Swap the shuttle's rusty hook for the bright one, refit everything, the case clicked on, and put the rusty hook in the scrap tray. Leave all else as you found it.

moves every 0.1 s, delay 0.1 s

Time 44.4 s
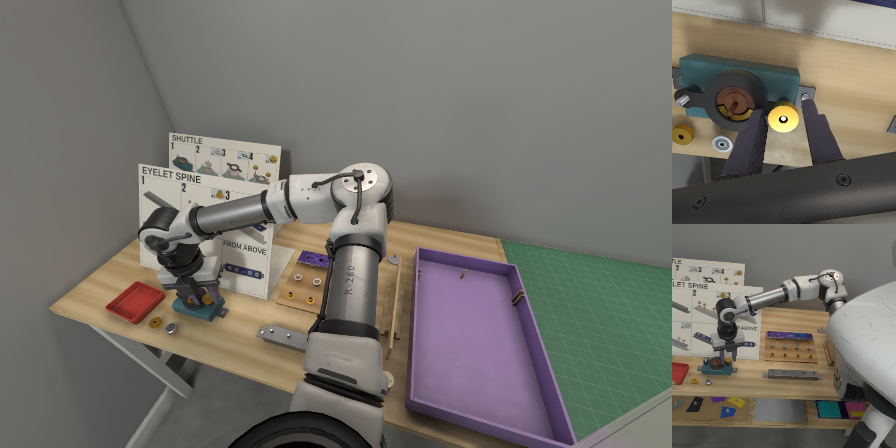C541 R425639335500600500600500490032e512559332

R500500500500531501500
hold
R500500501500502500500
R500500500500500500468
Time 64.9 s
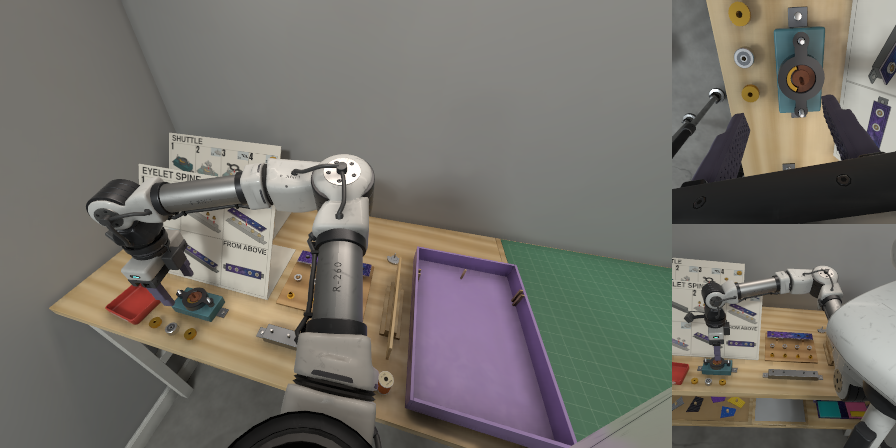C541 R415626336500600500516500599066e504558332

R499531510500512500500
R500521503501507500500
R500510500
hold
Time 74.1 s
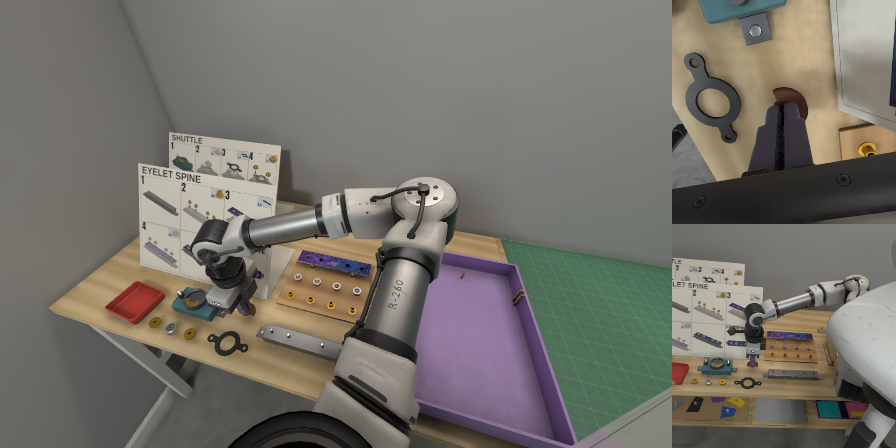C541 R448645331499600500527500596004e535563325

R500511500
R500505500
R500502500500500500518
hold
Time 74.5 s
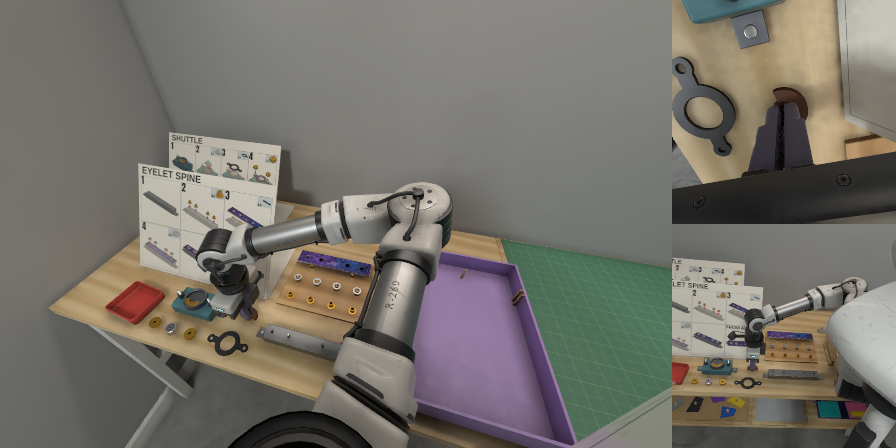C541 R448648331499600500527500596004e534565326

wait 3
R500500500
hold
hold
R500489500
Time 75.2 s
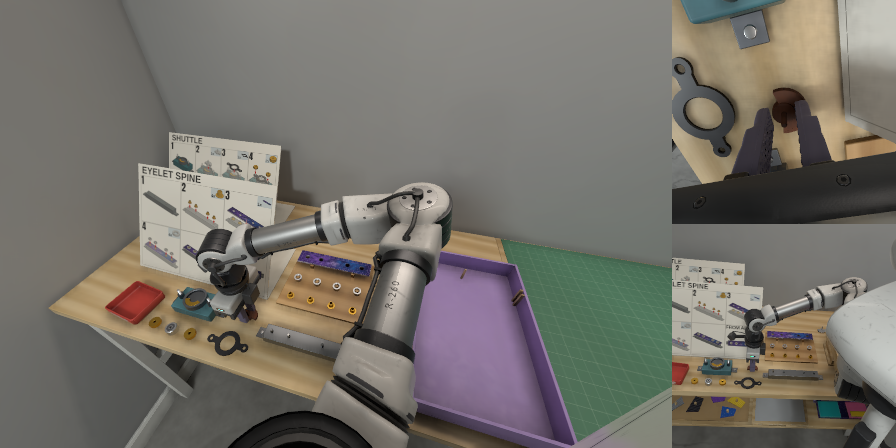C541 R448648331499600500527500596022e534565326

R502479500500500500507e504492496
R513477504e514490490
R527482508500501500500e524493484
R540487514500502500500
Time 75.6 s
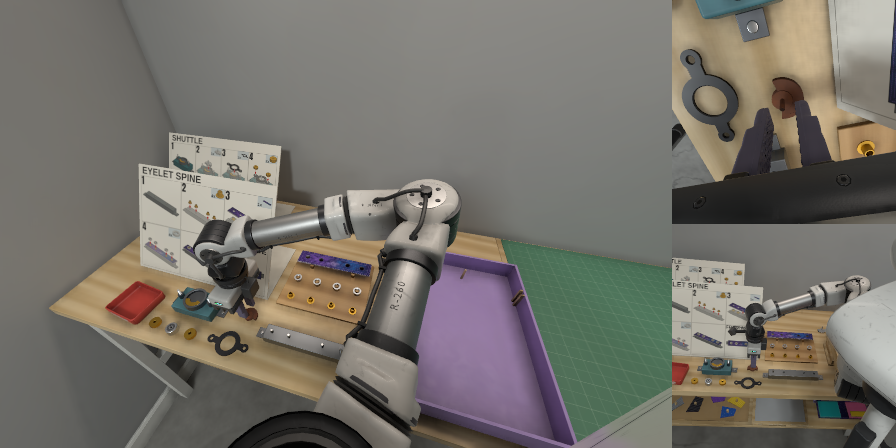C541 R452641332500600500527500596024e541561322

R549491517500502500500
R554494520500502499500
R554495521499503499500
R553497522
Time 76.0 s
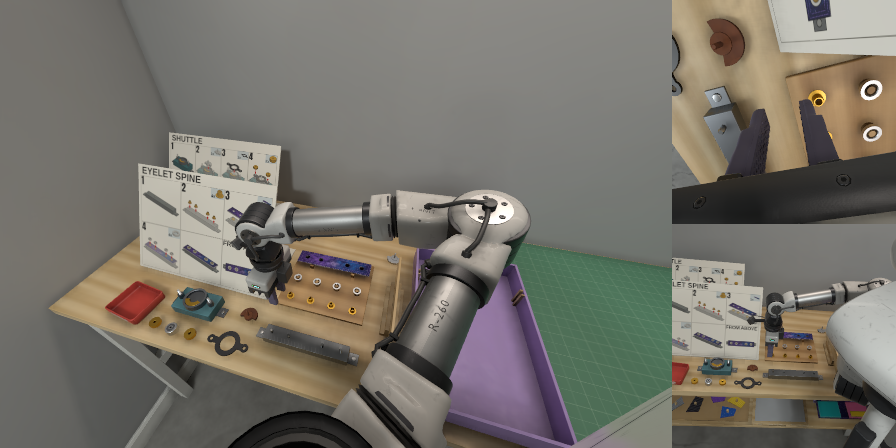C541 R473637340500600500531500595029e557560309

R552498523500502500500
R552499523500503500500
R552499524500503499500
R552500525500502499500
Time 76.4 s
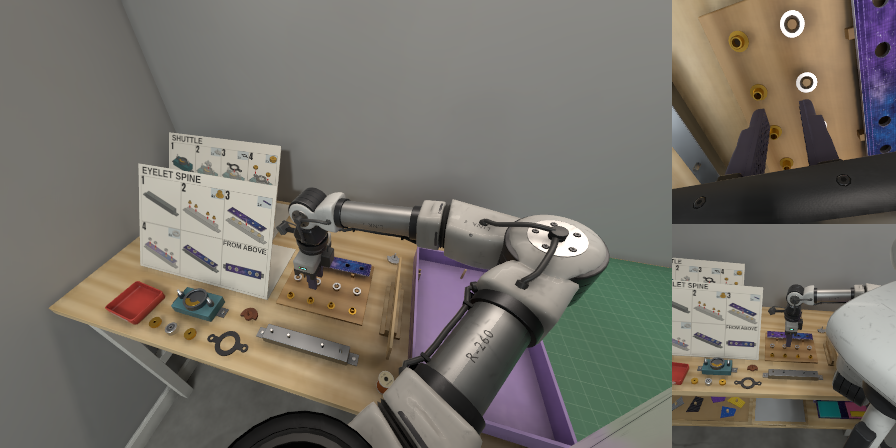C541 R495636349499600499535501594029e568561297

R551500526500502500500
R551501527501503500500
R550502527501503499500
R549503527500502499500
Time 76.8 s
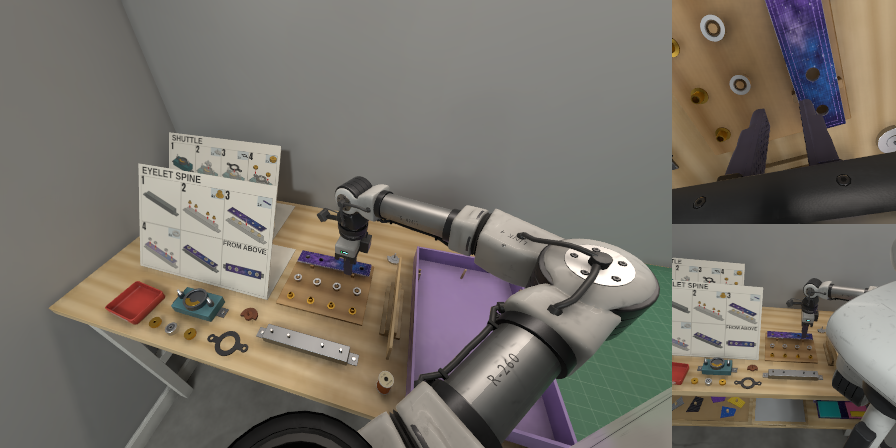C541 R517636361499600500538500593029e572564291

R549503528500502500500
R549505529500502500500
R546507528500503499500
R536509523
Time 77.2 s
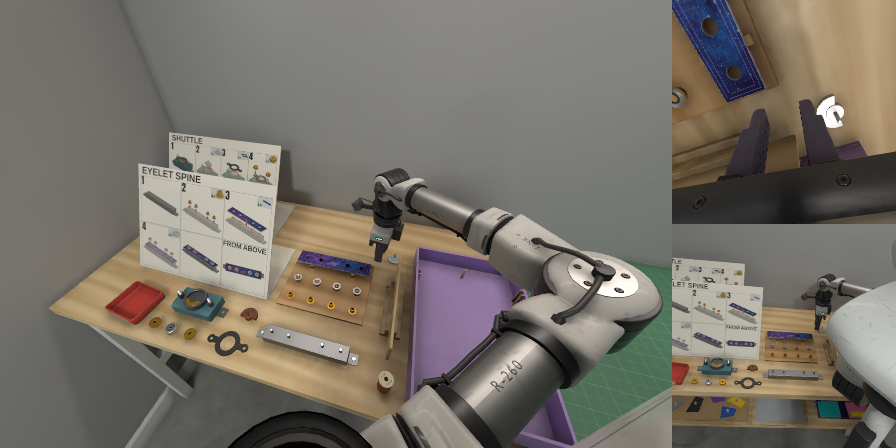C541 R538638373499600499541501591029e573568292

R525510516501501499500
R512506508
R503502503
hold
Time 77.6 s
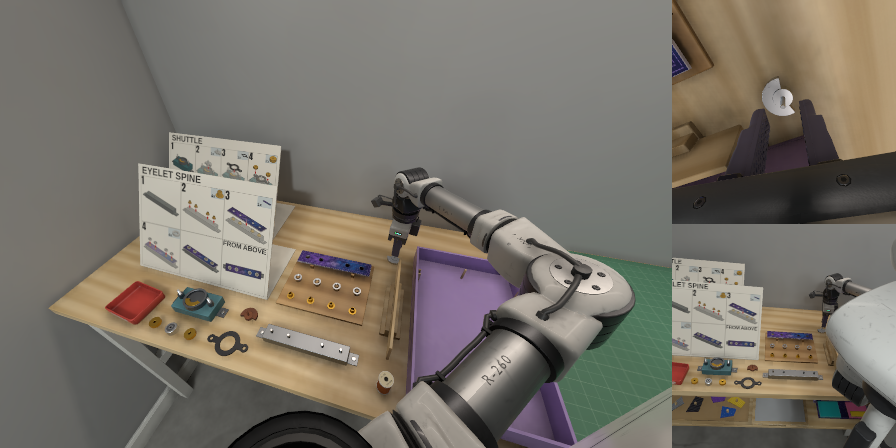C541 R547642378500600500542500591029e572570293

hold
R498506499500501500493
R497512499
R497516499500501500500
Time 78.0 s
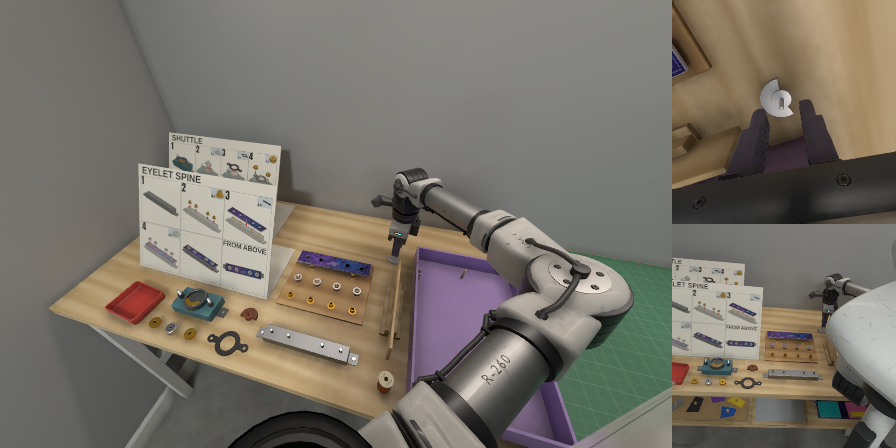C541 R547643378500600500543500590029e572571294

R499515500
R500509500
R500504500
hold
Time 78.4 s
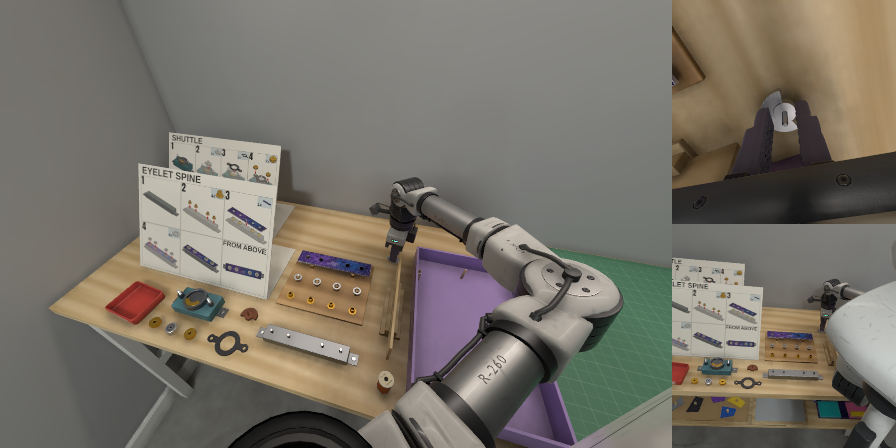C541 R546648378500600500544500590022e572573294

hold
R500500500500500500478
hold
hold
hold
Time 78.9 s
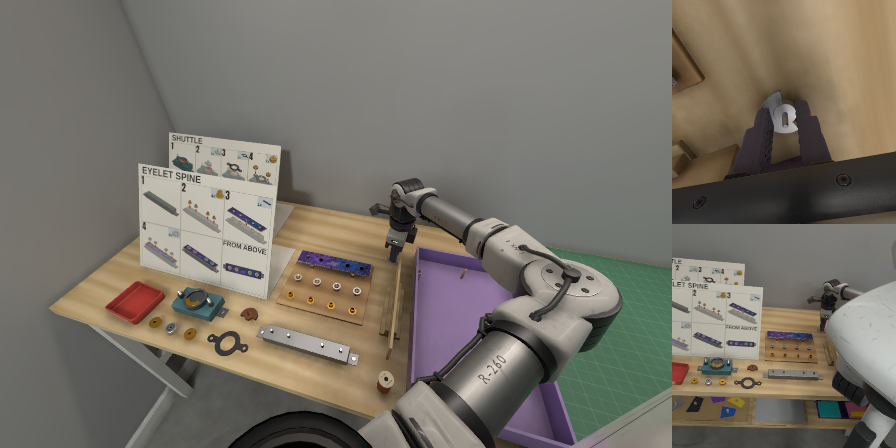C541 R546649378500600500544500590009e572573294

hold
hold
hold
hold
R500490500
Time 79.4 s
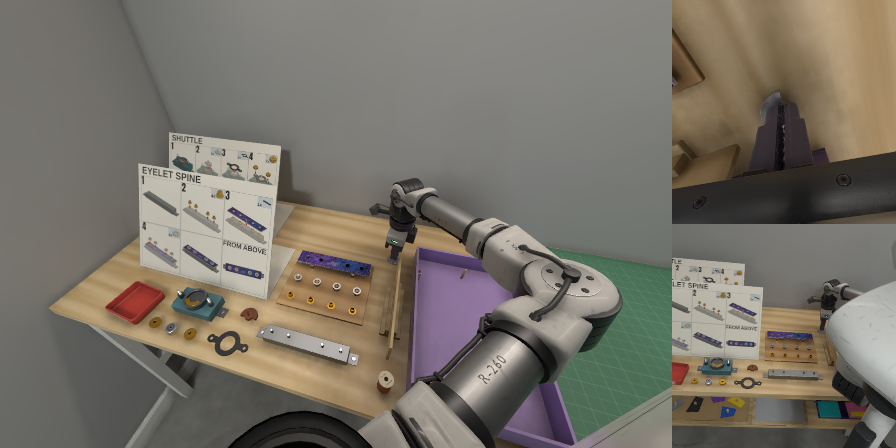C541 R546648378500600500544500590004e572573294

R499480499500499500500
R490474492500492500500
R478474484500484500500
R467479477499475500500
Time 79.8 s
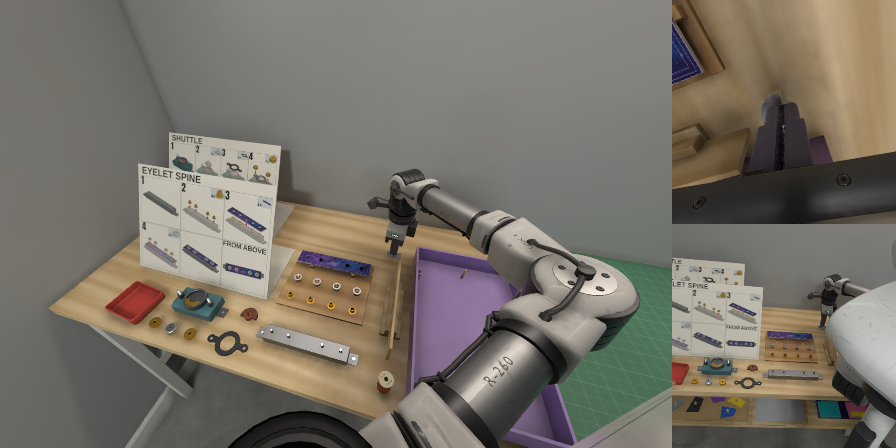C541 R542639375500600500533500595004e573568292

R460483473499469500500
R456488471499466500500
R454490471499466500500
R453492472499466501500
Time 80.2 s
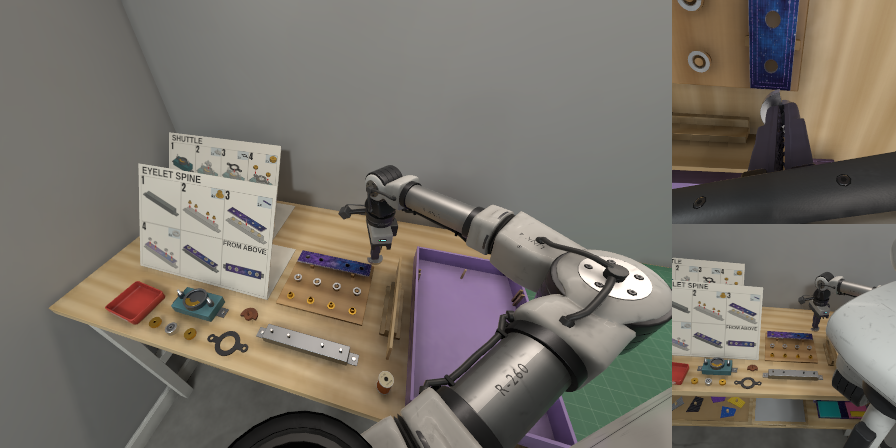C541 R524633363501600500485500599004e573563289

R453493474499466501500
R452493475500466500500
R450494476500466500500
R450495477499466500500e488503520
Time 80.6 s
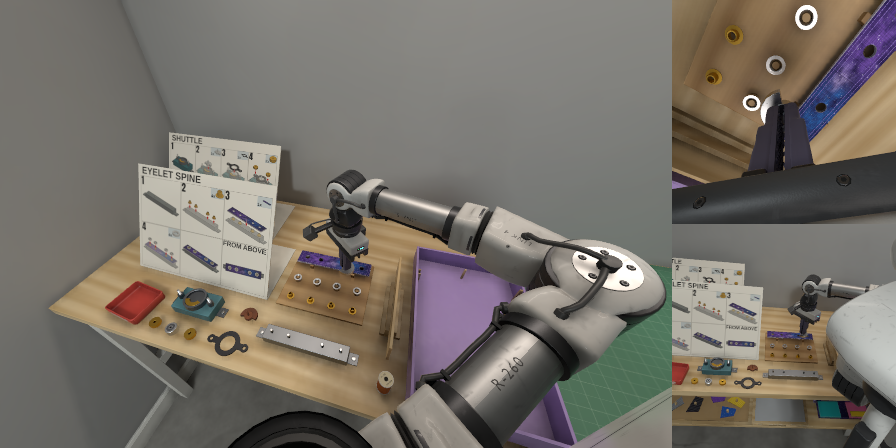C541 R503630352500600501438500578004e570562294

R450496479499466500500
R449496480500466501500
R448497481500466501500
R448497483499466500500
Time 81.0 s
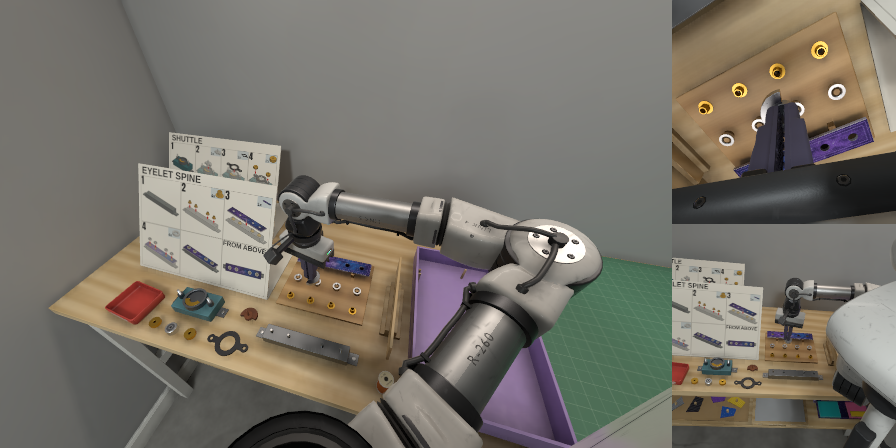C541 R481628343500600500407500538004e562563305

R447498484499466500500
R447499486500466500500
R447499488500466500500
R446499490500466500500
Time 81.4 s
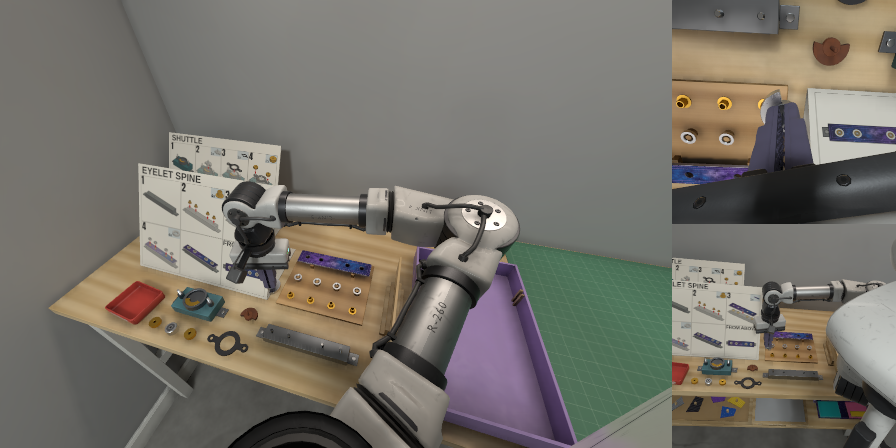C541 R458627337500600500401500487004e546564319

R445500492500466500500
R446501495500466501500
R446502498500466501500
R446503501500466500500
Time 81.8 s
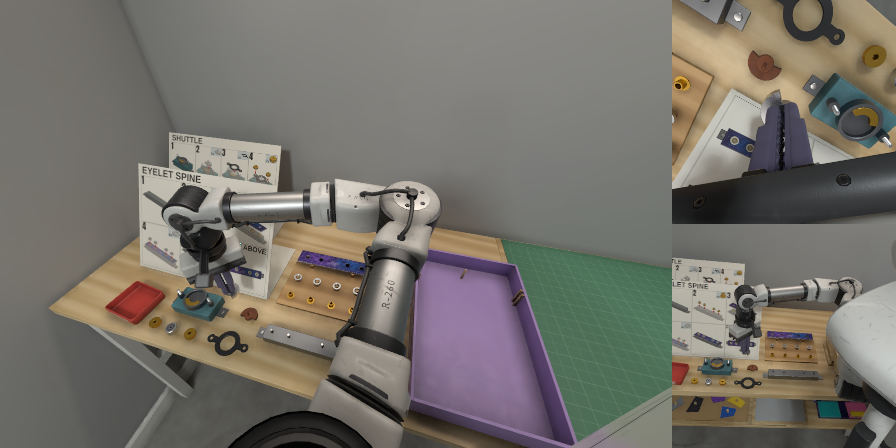C541 R435628335500600499420499440004e524567330

R448505504501467500500
R456508507501473501500
R468512508500480501500
R483516506500489500500
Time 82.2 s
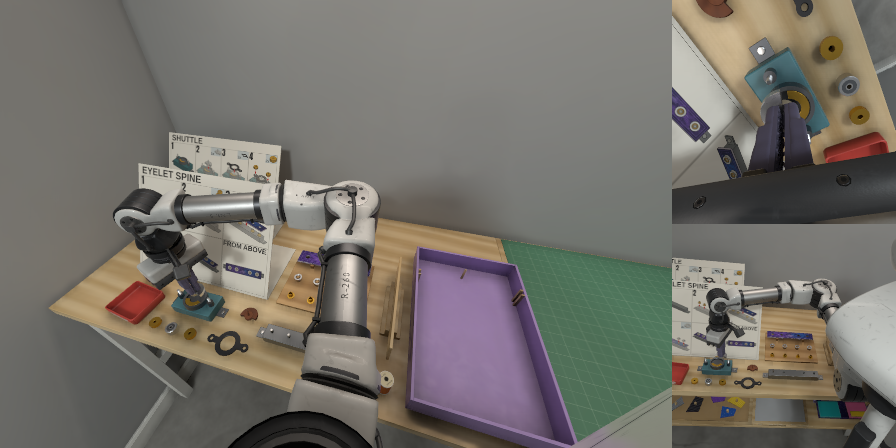C541 R416631337500600499451499413004e506570335

R495517502501496500500
R500512500
hold
hold
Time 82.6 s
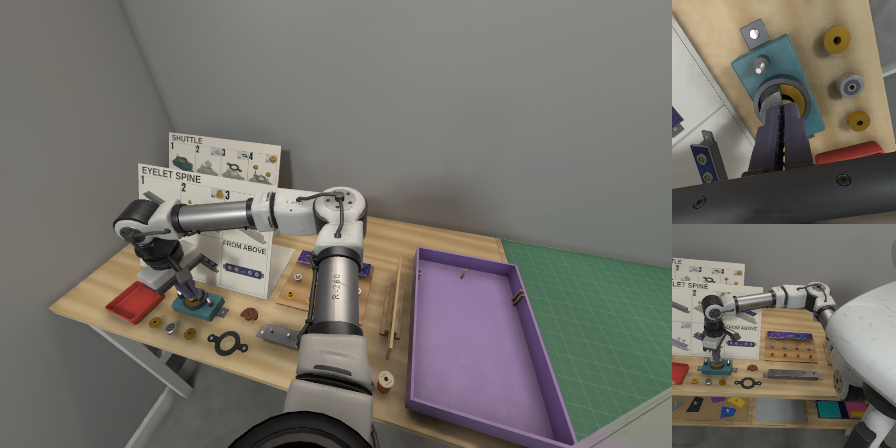C541 R415636338500600500454500411004e504573335

hold
R501500501
R501502501
R501505501
R501506501
R501506500
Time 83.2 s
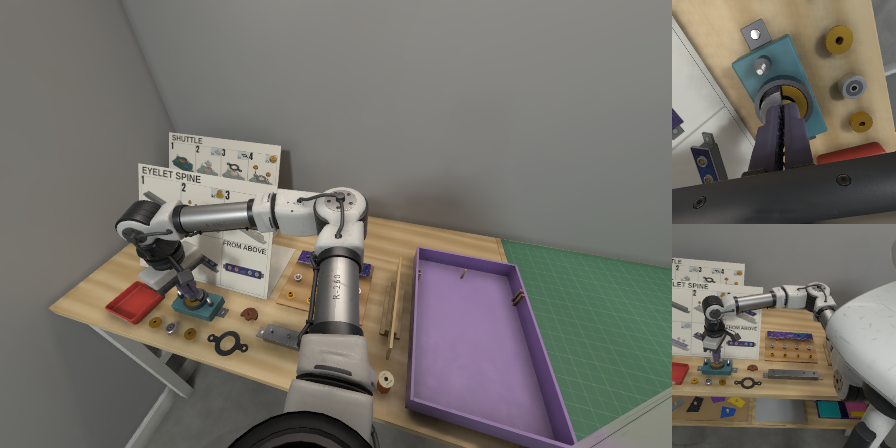C541 R415638338500600500454500411004e505574335

R500505500
R500505500
R500503500
R500501500499500500518
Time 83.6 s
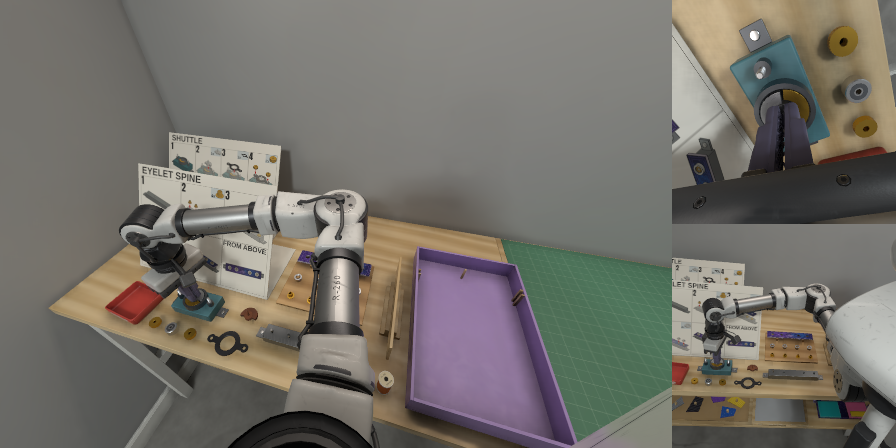C541 R415640338500600500454500411004e505575336

hold
hold
hold
hold
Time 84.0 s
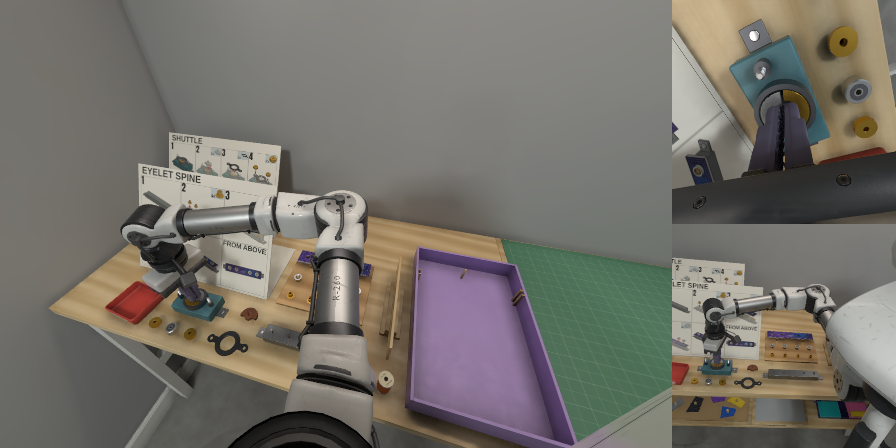C541 R415640338500600499454499411011e505575336

hold
hold
hold
R500489500
R501479499500504500540
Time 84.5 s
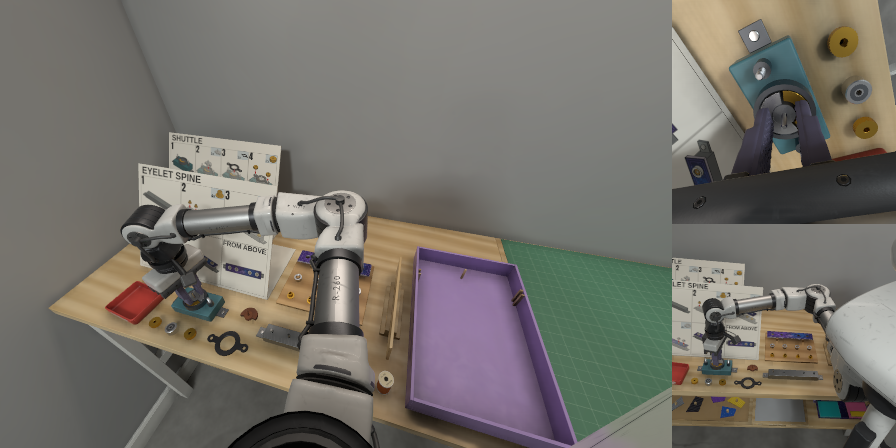C541 R415640338500600499454499411022e505574335

R504480496501521500540
R508487492500540501540
R514492486500552501540
R520495481500557500539
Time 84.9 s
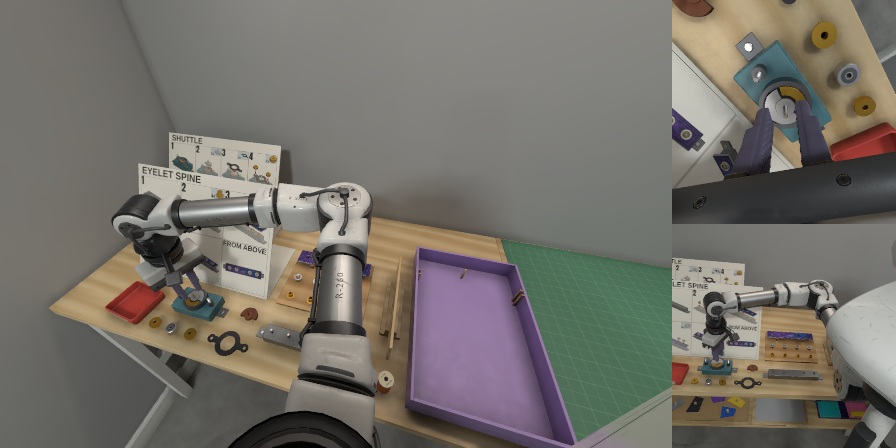C541 R418632336499600500423499436034e509569334

R523498478499558500500
R525501477499559501500
R525504477500559501500
R524507477500559500500
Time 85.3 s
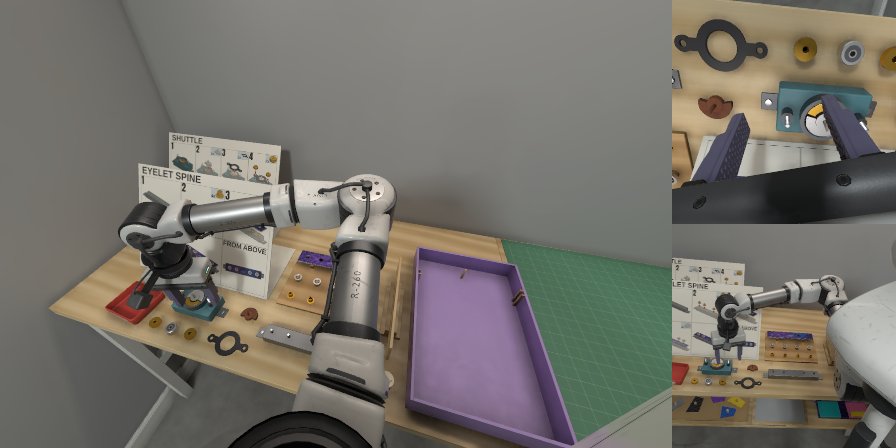C541 R428632326499600500402499518066e518563331

R522511478499559500500
R521514480499559500500
R518518484500559500500
R513520488500559501500
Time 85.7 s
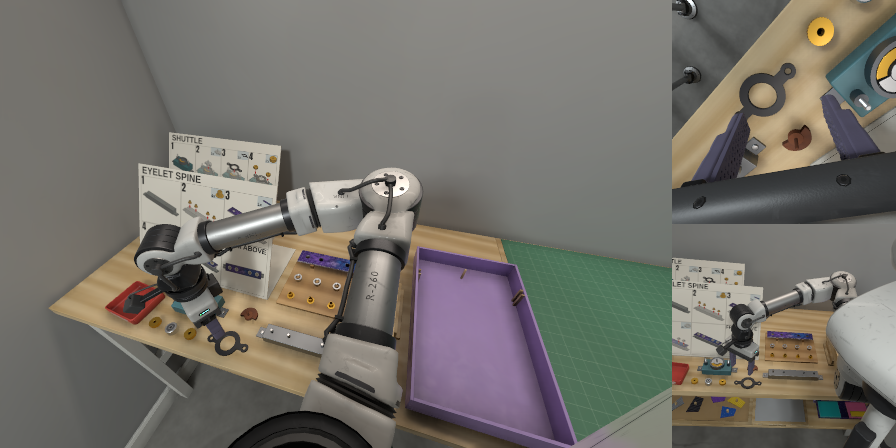C541 R437637317500600500451500587066e525560329

R508517493500556501500e504502499
R504513497500549500500
R501507499500529500500
R500502500500510500500
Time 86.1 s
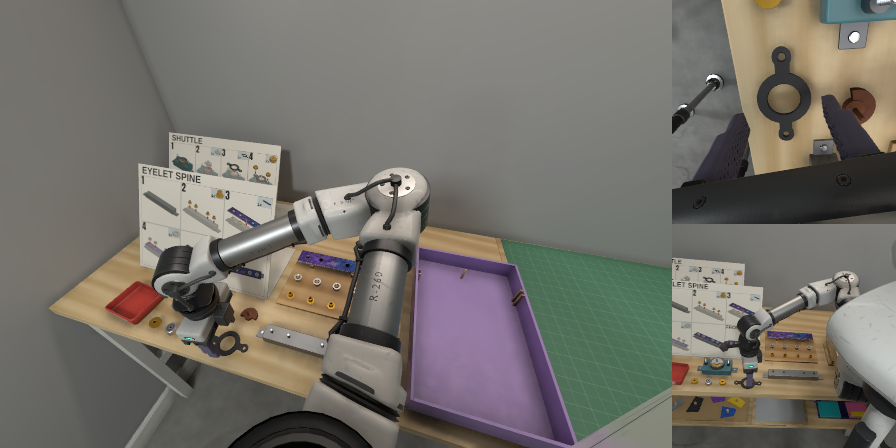C541 R440643314500600500524500597066e525560329

hold
hold
R499506501500500500500
R499513501
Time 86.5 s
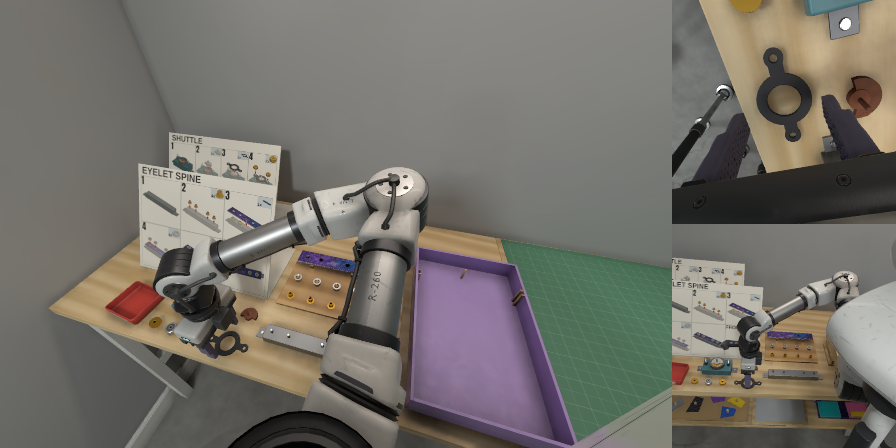C541 R440644314500600500527500596066e525560329

R500516500
R500515500
R500510500
hold
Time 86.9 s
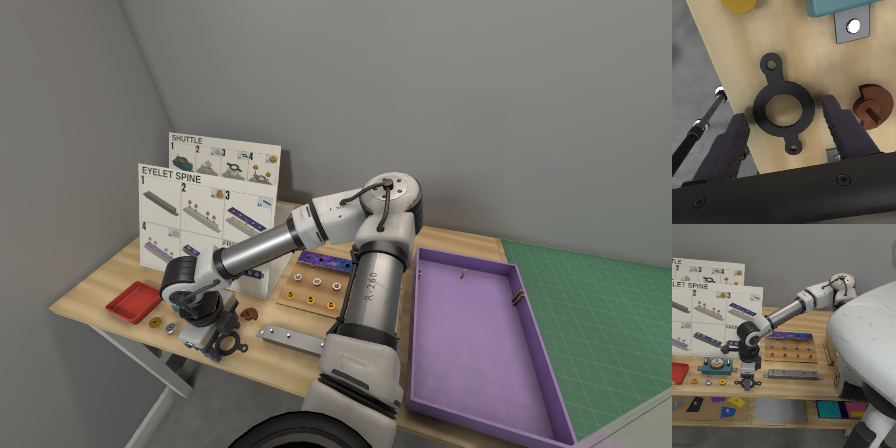C541 R440650314500600500528500596066e524564330

R500501500
R500500500500500500460
R500500500500500500460
R500500500500500500460
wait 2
